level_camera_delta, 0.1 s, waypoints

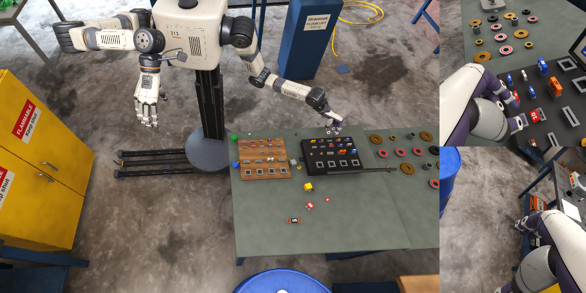R -231 639 517, 0 100 0, -21 0 -98, 96, tips 15 -12 123, 21 106 124, 4 106 125, -13 107 122, -28 104 102. L 531 1043 669, 3 85 -53, -100 0 -6, 2, tips 15 -34 124, 16 -59 126, 7 -44 74, -10 -40 66, -21 -39 59. Base. Camera 2019, -3 86 50, 100 4 0

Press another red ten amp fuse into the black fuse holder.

R500500500 L499501500500500500499t500500500i500500500r500500499l501500499 B500500499
